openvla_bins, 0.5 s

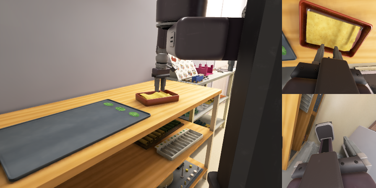R 445 -110 734, -2 96 28, 100 3 -5, 94. L 110 -30 985, -3 95 32, 84 -15 52, 32. Base. Camera 1195, 2 -96 -29

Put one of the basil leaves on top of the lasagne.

128 128 128 128 128 128 255 74 153 59 124 99 116 76 128 128 128
